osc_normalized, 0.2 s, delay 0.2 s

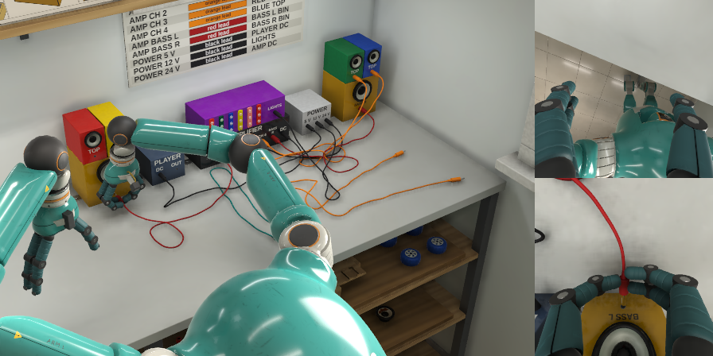R 669 -249 26, 17 -3 -99, 27 96 2, 5, tips 0 -12 130, 12 9 130, -12 11 131. L 372 167 258, 0 0 -100, 0 -100 0, 126, tips 0 75 145, 12 -74 147, -12 -74 147. Base. Camera -604 873 1231, 49 -67 -56, -80 -60 2

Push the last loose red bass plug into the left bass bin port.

[0.029, -0.010, -0.016, 0.000, 0.000, 0.000, 1.00, 0.000, 0.000, 0.000, 0.000, 0.000, 0.000, 0.000, 0.000, 0.000, 0.000, 0.000, 0.000, 0.000, 0.000, 0.000, -1.00, 0.000, 0.000, 0.000, 0.000, 0.000, 0.000, 0.000, 0.000, 0.000, 0.000, 0.000, 0.000]
